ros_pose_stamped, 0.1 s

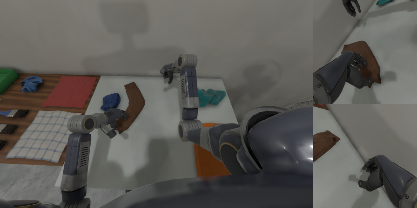R 584 -243 903, 1 0 -100, 99 13 1, 36, tips 15 21 124, 21 72 125, 4 73 125, -13 73 122, -28 75 109. L 409 92 834, 1 -1 -100, -69 72 -1, 46, tips 15 -16 124, 21 -77 125, 4 -77 125, -13 -78 121, -28 -79 109. Base. Head -17 57. Camera 100 -21 1432, 52 -16 -84, -29 -96 0
right_pose: {position: {x: 0.5842, y: -0.2434, z: 0.9027}, orientation: {x: 0.658, y: 0.753, z: 0.006, w: 0.003}}
right_gripper: {position: 0.0363}
right_thumb: {thumb_x: 0.0153, thumb_y: 0.0211, thumb_z: 0.1244}
right_index: {index_x: 0.0209, index_y: 0.0724, index_z: 0.1254}
right_middle: {middle_x: 0.0039, middle_y: 0.0726, middle_z: 0.1253}
right_ring: {ring_x: -0.0126, ring_y: 0.0732, ring_z: 0.1216}
right_little: {little_x: -0.0280, little_y: 0.0745, little_z: 0.1087}
left_pose: {position: {x: 0.4091, y: 0.0922, z: 0.8339}, orientation: {x: -0.372, y: 0.928, z: -0.007, w: 0.002}}
left_gripper: {position: 0.0457}
left_thumb: {thumb_x: 0.0151, thumb_y: -0.0163, thumb_z: 0.1243}
left_index: {index_x: 0.0209, index_y: -0.0770, index_z: 0.1251}
left_middle: {middle_x: 0.0041, middle_y: -0.0771, middle_z: 0.1253}
left_ring: {ring_x: -0.0126, ring_y: -0.0777, ring_z: 0.1215}
left_little: {little_x: -0.0278, little_y: -0.0793, little_z: 0.1093}
base: {forward: 0.0000, left: 0.0000, turn_left: 0.000}
head: {pan: -0.298, tilt: 0.994}

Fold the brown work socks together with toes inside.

right_pose: {position: {x: 0.5842, y: -0.2433, z: 0.9026}, orientation: {x: 0.658, y: 0.753, z: 0.006, w: 0.004}}
right_gripper: {position: 0.0362}
right_thumb: {thumb_x: 0.0151, thumb_y: 0.0218, thumb_z: 0.1247}
right_index: {index_x: 0.0209, index_y: 0.0725, index_z: 0.1254}
right_middle: {middle_x: 0.0039, middle_y: 0.0731, middle_z: 0.1253}
right_little: {little_x: -0.0279, little_y: 0.0746, little_z: 0.1087}
left_pose: {position: {x: 0.4111, y: 0.0893, z: 0.8273}, orientation: {x: -0.373, y: 0.928, z: -0.007, w: 0.002}}
left_thumb: {thumb_x: 0.0153, thumb_y: -0.0163, thumb_z: 0.1238}
left_index: {index_x: 0.0207, index_y: -0.0763, index_z: 0.1250}
left_middle: {middle_x: 0.0041, middle_y: -0.0766, middle_z: 0.1260}
left_ring: {ring_x: -0.0126, ring_y: -0.0775, ring_z: 0.1215}
left_little: {little_x: -0.0277, little_y: -0.0795, little_z: 0.1092}
base: {forward: 0.0001, left: 0.0002, turn_left: 0.000}
